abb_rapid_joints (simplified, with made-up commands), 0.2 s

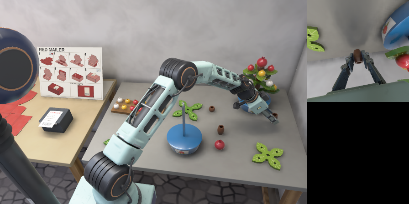R joints 31 57 -13 72 -38 25 -107, 557 -558 75, 16 -63 -76, 97 24 1, 28. Torso joints 287. Base. Camera -312 -261 890, 73 22 -64, 20 -97 -10
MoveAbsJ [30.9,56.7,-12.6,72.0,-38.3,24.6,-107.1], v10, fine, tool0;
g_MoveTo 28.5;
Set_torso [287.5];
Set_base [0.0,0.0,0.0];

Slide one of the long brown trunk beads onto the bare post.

MoveAbsJ [24.1,51.3,-17.1,78.5,-37.2,30.2,-98.3], v300, fine, tool0;
g_MoveTo 22.1;
Set_base [-0.2,-0.1,0.0];
